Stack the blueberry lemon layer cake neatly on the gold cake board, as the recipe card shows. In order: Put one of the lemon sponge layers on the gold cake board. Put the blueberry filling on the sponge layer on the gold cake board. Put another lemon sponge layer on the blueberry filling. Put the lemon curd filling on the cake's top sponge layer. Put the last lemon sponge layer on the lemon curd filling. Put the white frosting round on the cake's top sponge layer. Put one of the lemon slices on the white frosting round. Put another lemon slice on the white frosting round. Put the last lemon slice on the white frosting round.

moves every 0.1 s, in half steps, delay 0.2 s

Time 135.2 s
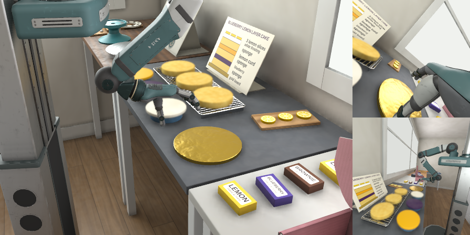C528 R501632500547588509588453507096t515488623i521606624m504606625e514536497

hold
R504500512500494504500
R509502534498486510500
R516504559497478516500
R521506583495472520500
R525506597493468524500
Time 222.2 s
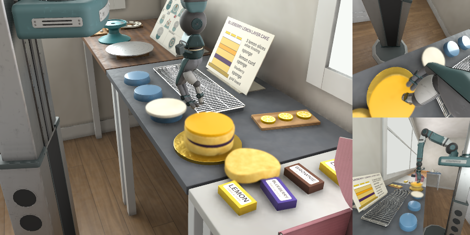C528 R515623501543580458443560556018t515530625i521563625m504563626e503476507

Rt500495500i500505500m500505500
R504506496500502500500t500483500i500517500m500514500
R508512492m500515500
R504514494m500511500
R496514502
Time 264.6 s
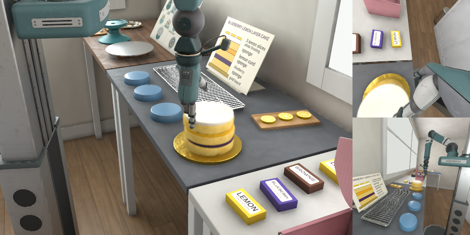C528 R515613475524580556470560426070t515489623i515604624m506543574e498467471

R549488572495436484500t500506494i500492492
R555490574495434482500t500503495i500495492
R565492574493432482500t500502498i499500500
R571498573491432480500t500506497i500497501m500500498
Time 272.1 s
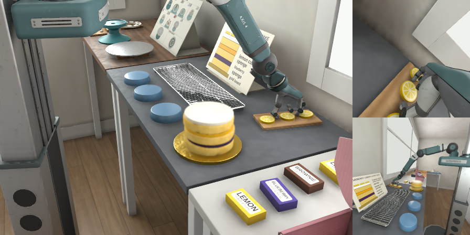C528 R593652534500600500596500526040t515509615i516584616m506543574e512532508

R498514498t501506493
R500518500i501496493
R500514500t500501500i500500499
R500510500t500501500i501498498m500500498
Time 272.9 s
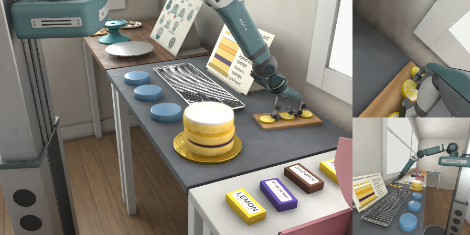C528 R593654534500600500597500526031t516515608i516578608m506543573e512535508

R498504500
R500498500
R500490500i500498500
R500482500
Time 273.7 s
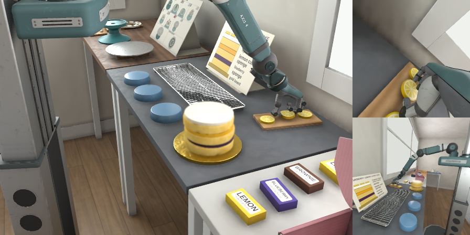C528 R593651534500600500597500526029t516516608i516576607m506543570e513530508

R500480500
hold
Rm500500501
hold
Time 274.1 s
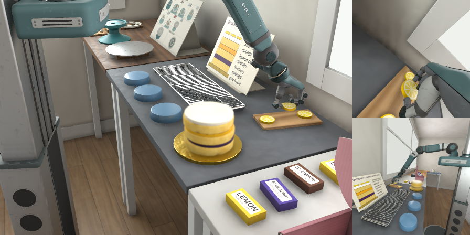C528 R593644534500600500597500526029t515516607i516576607m506543570e513523509

R496498500m500500502
R484488491
R467476483i500500499
R449462472500502500500i500500499
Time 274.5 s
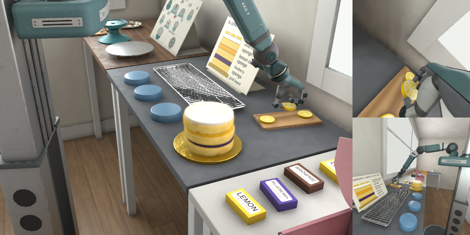C528 R593644534500600500596500526029t516516607i516576607m506543571e513522509

R433454464500504500500m500500501
R425448459500504502500i500499501
R421446459500504502500
R419444459500504502500i500499500m500500499
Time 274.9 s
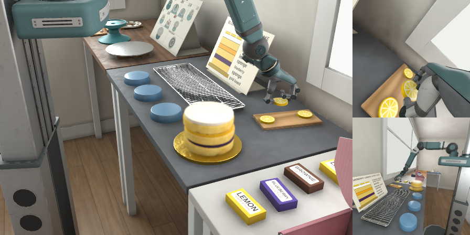C528 R583637529501600500597499525029t516516607i516577607m506543572e513508507

R417446457500504502500t500501499i500498499
R416452453500506502500
R414460451500506502500i500498500
R412468449500506502500
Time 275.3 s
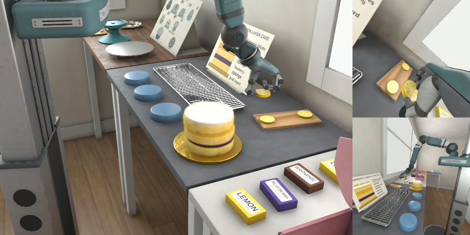C528 R565625520501600500598499522029t516516607i516576607m506543572e510489504

R412478447500508502500
R412490445500510502500i500499500m500500501
R414500441500512502500
R420506437500514500500
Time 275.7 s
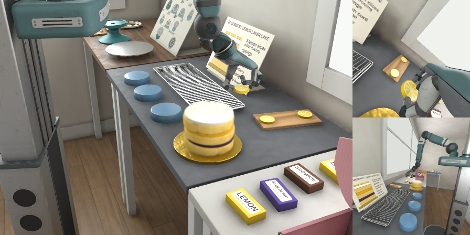C528 R546617509500600500599500516028t516517607i516576608m506543572e506478499

R424512433500516500500
R434514434498516502500
R444516438498516502500
R458522450500514500500
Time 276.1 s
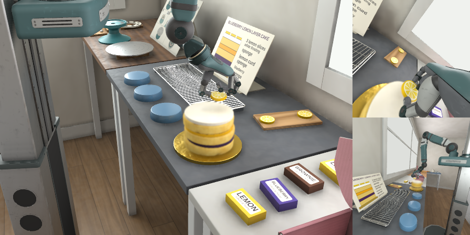C528 R529618496501600500600499506028t516517607i516576608m506543573e507478491

R473530467500510500500
R487532482
R496530494500502500500m500500501
R500518498
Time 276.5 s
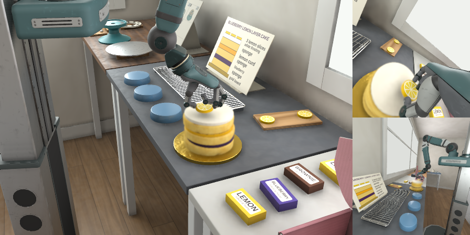C528 R519623486500600500600500496028t516517607i516576608m506543573e510484483

hold
hold
hold
R500494500t500500501i500500501
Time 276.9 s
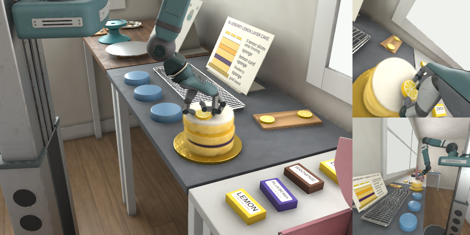C528 R519627486500600500600500495028t516517607i516576608m506543573e512489482

R500486500t500498503i500503504
R500480500t500495507i499506507m500500501
R500474500t499493507i499507507
R502468506500498500500
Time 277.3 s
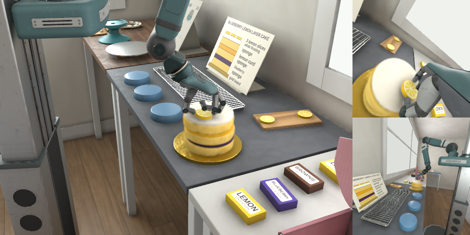C528 R519626485500600500600500495029t516516608i516577610m506543573e511487482

R507464516500494500500
R521470537500488500500
R534476557500482500500
R552482570500480500500
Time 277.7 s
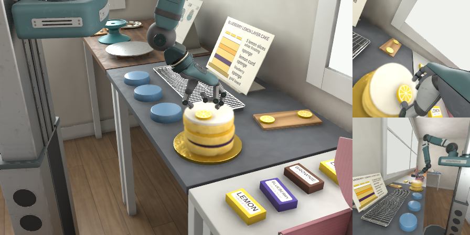C528 R520619487500600500600500497039t515509615i515584616m506543574e508480484

R565488576500480500500
R575498573500482500500
R584510565500486500500
R584528559500490500500
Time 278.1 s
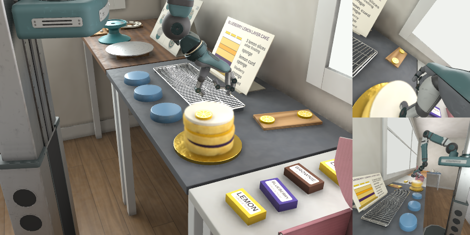C528 R530615500500600500599500511039t515509615i515584616m506543574e505475494

R582542555500492500500
R578552549500492500500
R574558545500494498500
R573562543502496498500
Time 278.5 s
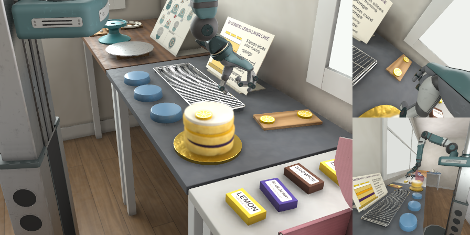C528 R548621513499600500598501520039t515509615i515584616m506543574e507481501

R571564543502496498500
R567560538500496500500
R559554532500496500500
R543540524
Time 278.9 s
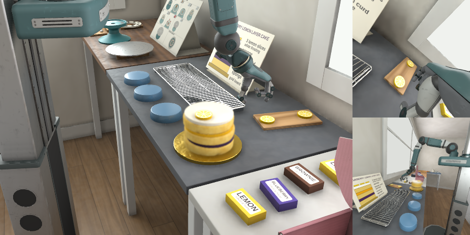C528 R564634523500600500597500524039t515509615i515584616m506543574e512497506

R527526515500498498500
R514514508
R506506502
hold
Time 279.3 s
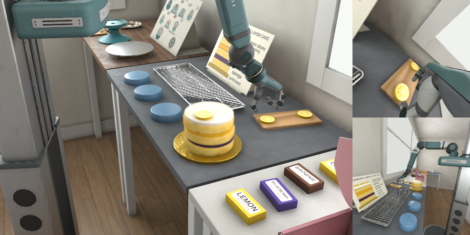C528 R574643528499600500597501526039t515509615i515584616m506543574e513509508

hold
hold
R500518500
R502538500
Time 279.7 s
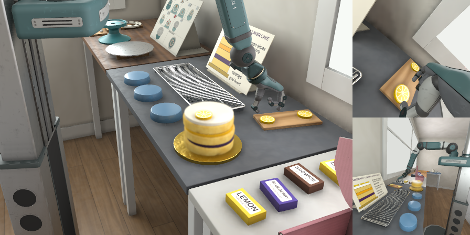C528 R575644529500600500597500526039t515509615i515584616m506543574e513511508

R504540502
R506530502
R512516502
R516506503
